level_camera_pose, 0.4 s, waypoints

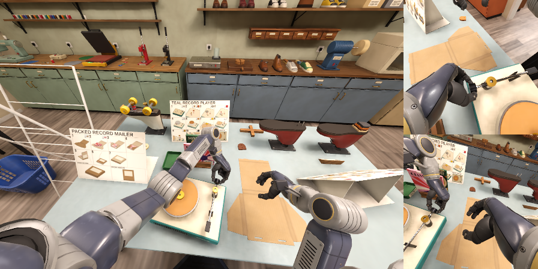R 224 499 230, -38 92 12, 30 0 95, 37, tips 15 20 124, 24 73 125, 6 73 125, -10 40 65, -21 39 59. L 76 619 325, -34 83 -44, -94 -26 22, 9, tips 14 -31 124, 15 -65 125, 7 -45 63, -10 -43 55, -22 -42 50. Base. Camera 737, 0 69 73, 100 0 0
R556625307462592512530500595037t500500500i500500500m500500500r500500500l500500500 L519655331466583456406474522009t500500500i500500500m500500500r500500500l500500500 B500500500

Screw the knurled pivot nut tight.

L519655331467582454406474522000t504482495i503519494m500500501l501500500
